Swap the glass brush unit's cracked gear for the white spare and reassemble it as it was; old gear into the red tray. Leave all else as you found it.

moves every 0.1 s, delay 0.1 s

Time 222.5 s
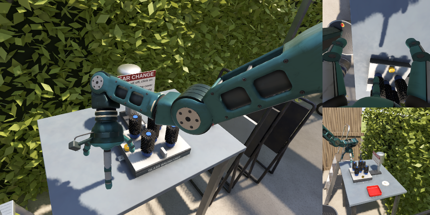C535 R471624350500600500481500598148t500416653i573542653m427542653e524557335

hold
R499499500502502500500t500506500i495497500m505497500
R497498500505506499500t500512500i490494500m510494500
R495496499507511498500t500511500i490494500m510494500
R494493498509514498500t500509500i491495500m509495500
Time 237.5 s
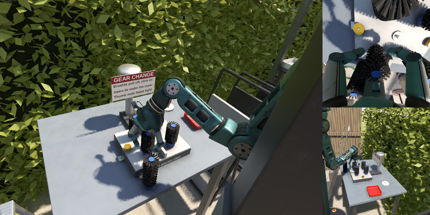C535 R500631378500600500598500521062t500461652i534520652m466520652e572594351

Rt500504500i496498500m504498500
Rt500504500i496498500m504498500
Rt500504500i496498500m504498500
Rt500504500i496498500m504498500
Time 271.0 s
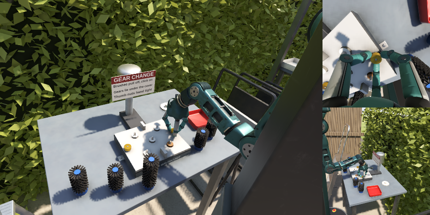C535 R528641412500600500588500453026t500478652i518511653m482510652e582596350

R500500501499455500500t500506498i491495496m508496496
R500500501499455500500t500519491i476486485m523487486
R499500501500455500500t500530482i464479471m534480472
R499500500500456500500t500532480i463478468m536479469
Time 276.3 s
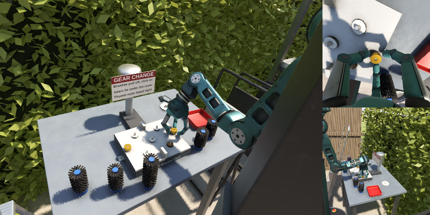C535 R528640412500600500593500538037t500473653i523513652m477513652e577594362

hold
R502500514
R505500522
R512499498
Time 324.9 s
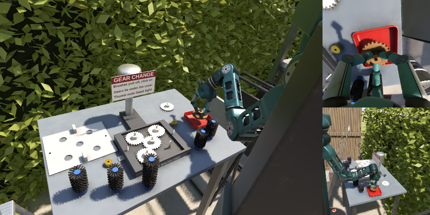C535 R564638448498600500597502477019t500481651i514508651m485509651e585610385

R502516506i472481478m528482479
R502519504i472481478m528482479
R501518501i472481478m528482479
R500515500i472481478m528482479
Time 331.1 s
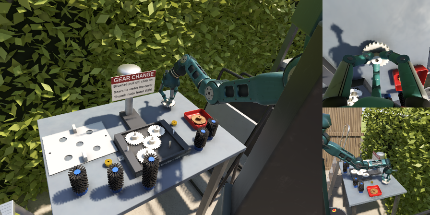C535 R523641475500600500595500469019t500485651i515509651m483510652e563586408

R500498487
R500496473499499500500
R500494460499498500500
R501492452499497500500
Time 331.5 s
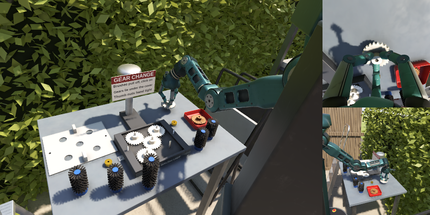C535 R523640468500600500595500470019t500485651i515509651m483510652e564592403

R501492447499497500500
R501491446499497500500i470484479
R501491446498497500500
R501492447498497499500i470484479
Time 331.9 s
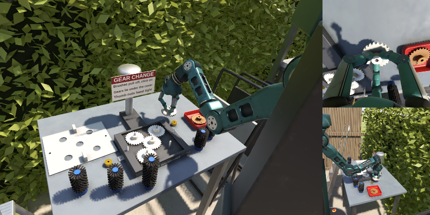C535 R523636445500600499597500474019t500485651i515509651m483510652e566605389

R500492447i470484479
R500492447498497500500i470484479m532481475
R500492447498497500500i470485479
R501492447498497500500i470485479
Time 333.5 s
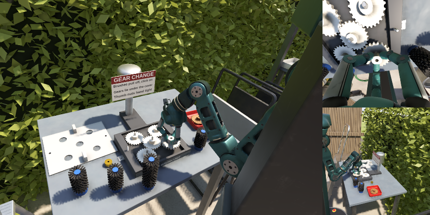C535 R523636393501600496599499483019t500485651i516509651m483510652e575620356

R500501500500501500500i470485480
R500506500500505500500i470485479
R500512500500508500500i470485479
R501514500501508500500i470486480
R501512500501506500500i470486480
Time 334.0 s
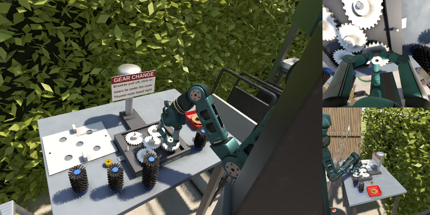C535 R523639393500600495597498476019t500485651i516509651m483510652e576620354

R500511500i470486480
R500511500i470486480
R500507500t499522487i470486480
Rt499522487i470486480
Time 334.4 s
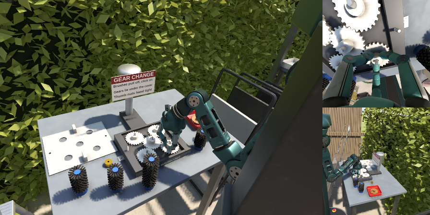C535 R523644393500600496596499472018t500485651i516509651m483510652e579621351

Rt499522487i470486480
Rt499522487i470486480
Rt499517491i476489486m525485483
Rt500506497i491496496m509495495
Rt500499500i501500500m499500500
R500500500t500499500
Rt500499500i501501500m499500500
Rt500498500i501501500m499501500
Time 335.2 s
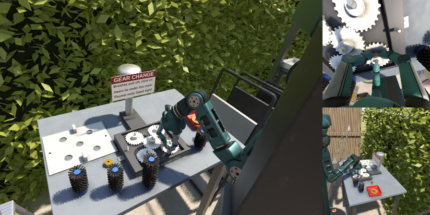C535 R523643393500600496596499472023t500482652i517510652m481511652e579621351

Rt500494500i505503500m496502500
Rt500486500i511507500m490506499
Rt500483501i514508501m487508500
R500497500t500483500i515508500m486508500
R500492500t500489500i510506500
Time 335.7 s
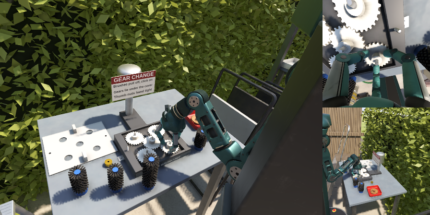C535 R523644393500600496596499472046t500469652i527515652m473516652e579621351

R499482500
R496473499
R483469496502498501500
R468471492504496501500
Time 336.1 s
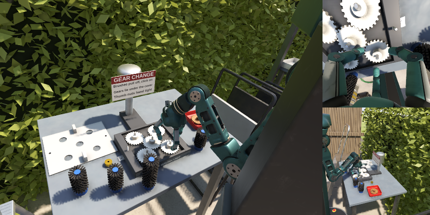C535 R522637393500600496596499472067t500458652i536521652m464521652e576620354

R456484489505495501500
R450498487505494501500
R448506487506494502500
R448508487506494503500
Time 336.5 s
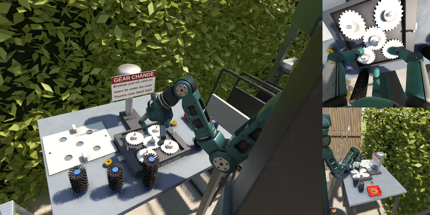C535 R505629389499600503598502479068t500458652i537521652m464521652e564617358

R448508487506494503500
R448507487506494503500
R447507487507494504500
R448508488506494504500
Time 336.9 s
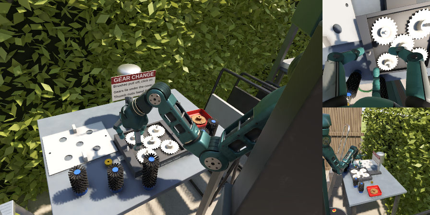C535 R483633384496599512599506488068t500458652i537521652m464521652e553614356

R448508487506494504500
R448508488506494504500
R449507488506494504500
R450507488505494504500
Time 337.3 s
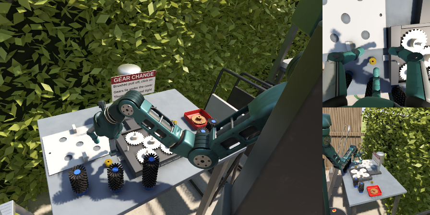C535 R460636380490598520599510497068t500458652i537521652m463521652e542608353

R458506490505495504500
R469505493504496504500
R483503497
hold
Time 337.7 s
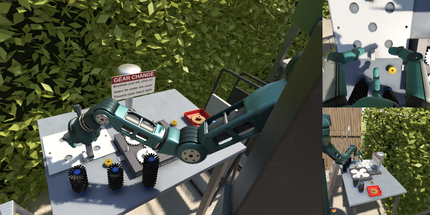C535 R442638376485595526599514505068t500458652i537521652m463521652e532601351

hold
hold
hold
R500510500t500502500i498499500m502499500
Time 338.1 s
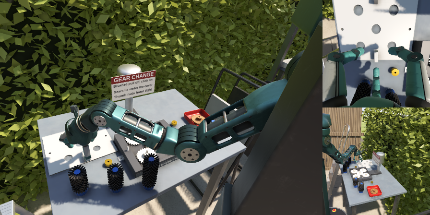C535 R441638375484595526599516506068t500458652i537521652m463521652e531600351

R500519501t500504500i496498500m504498500
R500524501t500504500
R500520501t500504500i496498500m504498500
R500512500t500504500i496498500m504498500
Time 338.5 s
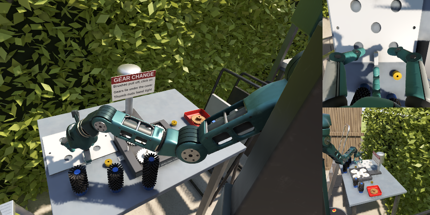C535 R441645376484595526599515506061t500461652i534520652m466519652e532601351

R500504500t500504500i496498500m504498500
Rt500504500i496498500m504498500
Rt500504500i496498500m504498500
Rt500504500i496498500m504498500
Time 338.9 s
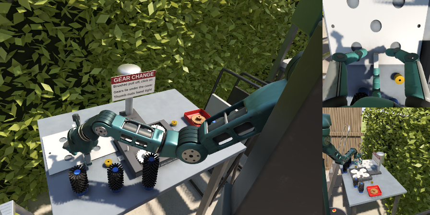C535 R441648376484595526599516506051t500466652i530517652m471517652e533601351

Rt500504500i497498500m504498500
Rt500504500i497498500m499500500
Rt500504500i497498500
Rt500504501i497498501
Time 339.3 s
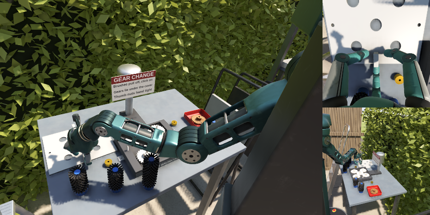C535 R441648376483595526599516506043t500471652i526515652m473515653e533601351

Rt500504500i497498500
Rt500505500i496498500
Rt500505500i495497500
Rt500505500
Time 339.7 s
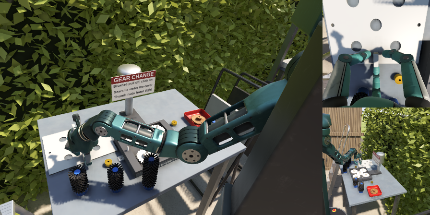C535 R441648376483595526599516506038t500477652i522513652m472516652e533601351

Rt500505500i496498500
Rt500505500i495497500
Rt500505500
Rt500505500i495497500
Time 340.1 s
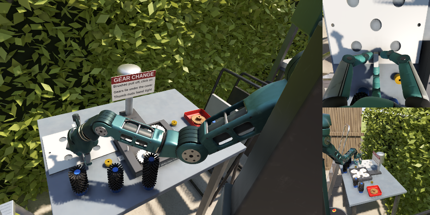C535 R441648376483595526599516506030t500483652i517510653m472516652e533601351

Rt500505500i495497500
Rt500505498i493496497m507496498
Rt500517490i478487485m523487490
Rt500528480i466480470m535480478
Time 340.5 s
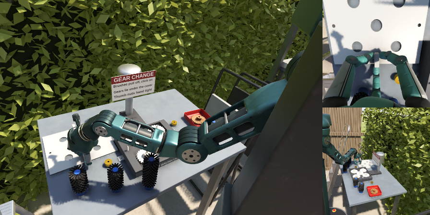C535 R441648376483595526599516506024t500487653i514508653m473516652e533601351

Rt500528479i465480468m535480477
Rt500522486i471483477m527485485
Rt500521487i473484479m524486487
R500498499503500502500
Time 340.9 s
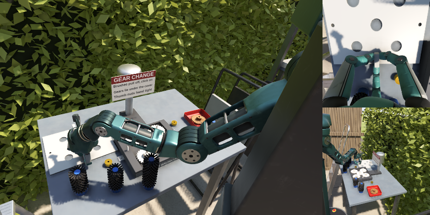C535 R441648376484595526599515506019t500488651i512507652m476514651e533601351

R500496499506499504500i473484479
R500491499505499504500
R500486500503500502500
R500482500t500523486i471482477m526485486
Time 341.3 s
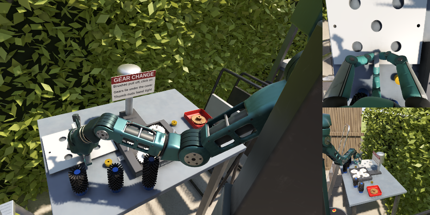C535 R440646376480593531598518507019t500488652i512507652m476514650e534603350

R500480500502500501500i471482477
R500485500t500526483i468480473m530483483
Rt500528480i466479468m533481479
Rt500530478i464478465m534480477
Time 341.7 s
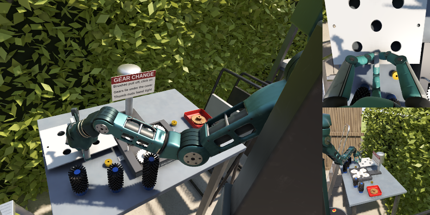C535 R440641376480593532598519507019t500488652i512507652m476514650e534602350

Rt500529479i464478466
R501498500i464478466
R501493500i464478465e501496499
R501485500i465477465e501488499
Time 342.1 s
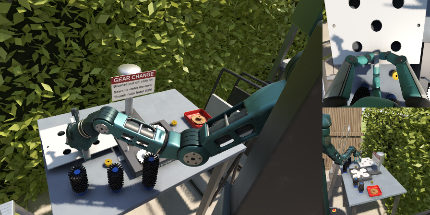C535 R440640376480593532598518507019t500488651i512507652m477514650e534602350

R500478500i465477466m534480478e501481499
R501477499t501529479i465477466e501479499
R501481499502500501500t501529479i465477466e501482499
R501489500t501529479i465477465e501490499
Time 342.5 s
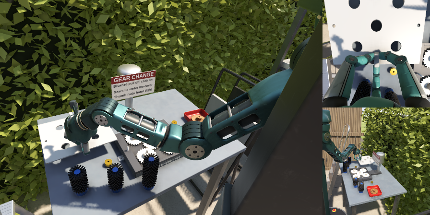C535 R440632376480593532598519507019t500488651i512507652m477514650e534595350

R501496500501500501500t501529479i465477465
Rt501529479i465477465
R500498500t501529479i465477465
Rt501529479i465477465
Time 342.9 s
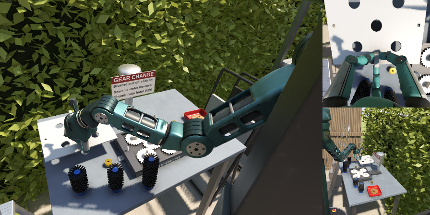C535 R441631376480593532598519507019t500488651i512507652m477514650e534593350

Rt501529479i465477465
R509498500t501529479i465476465
R522497501t501529479i465476465
R537497502t501529479i465476465
R547496503t501529479i465476465
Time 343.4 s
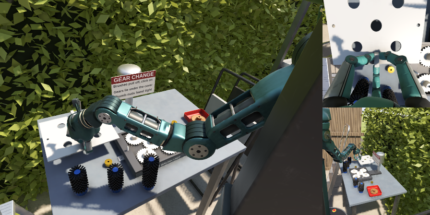C535 R444631376480593532598519507019t500488651i512507652m477514650e538595350

R553496503500501500500t501529479i465476465
R554496503t501529479i465476465
R553496503t501529479i465476465
R553497503t501529479i465476465
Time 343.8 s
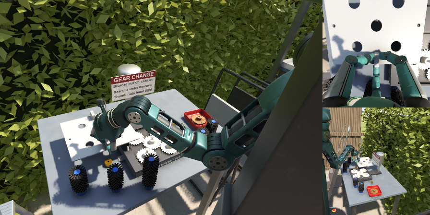C535 R465629377480593531598519507019t500488651i512507652m477514650e554605349

R553497503t501529479i465476465m534481479
R554497504t501529479i465476464
R554497504500501500500t501529479i465476464
R553497503t501529479i465475464m533481479
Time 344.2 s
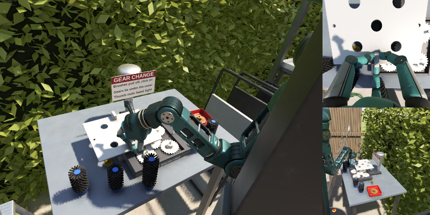C535 R488628378480593531598519507019t500488651i512507652m477514650e573610346

R553497503t501529479i465475464
R552498503501500499500t501529479i465475464
R540506502t501529479i465475464
R522515501t501530479i465475464
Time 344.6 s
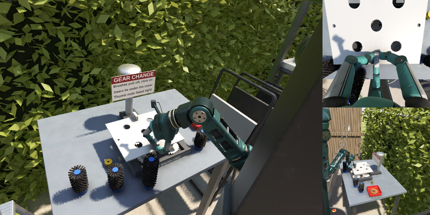C535 R510628378480593531598519506019t500488651i512507652m477514650e591612341

R508515501t501530479i465475464m533481480
R502507501t501530479i465475464
R500501500t501530478i465475463
Rt501530478i465475463
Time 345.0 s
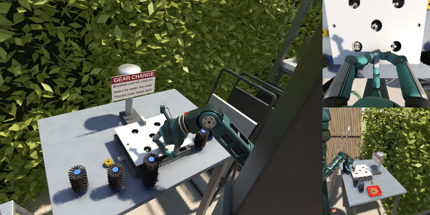C535 R516633379481593530598518506019t500488651i512507652m477514650e598611338

Rt501530478i465475463
R500501500t501530478i465475463m532481480
R500506500500500500500t501530478i465475463
R500509500t501530478i465475463
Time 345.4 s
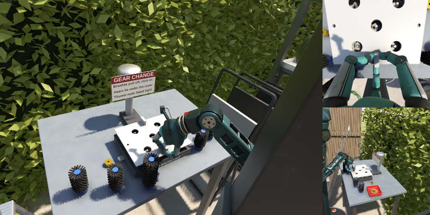C535 R516633379481593531598518506019t500488651i512507652m477514650e598611338

R500510500t501530478i465475463
R500510500t501530478i465475463m532481481
R501510499t501530478i465475463
R501506499t501530478i465474463
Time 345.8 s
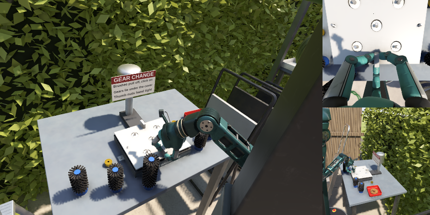C535 R516638379482594530598517506019t500488651i512507652m477514650e600611337

Rt501530478i465474462
R500500500t501530478i465474462m532482481
Rt502530478i465474462
R500501500500500500500t501528481i466478467m529483484
Rt501513493i483487488m514492495
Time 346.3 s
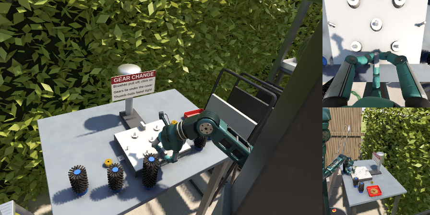C535 R516640379482594529598517506019t500488651i512507652m477514650e600611337

R500500500t500499500i500500501m500500501
Rt500499500i501500500m499500500
Rt500499500i501501500m499501500
Rt500499499i501500499m498501500
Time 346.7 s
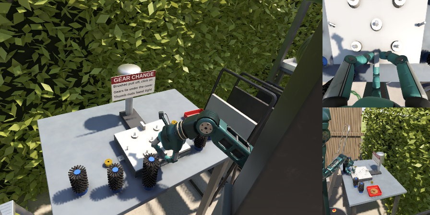C535 R516640379482594529598517506023t500486652i515508653m475514651e600611337

Rt500497499i502501499m497502500
Rt500485500i512507499m489506501
Rt500480501i516509500m485508501
Rt500481501i516509500m485508501
Ri510506501m492505501
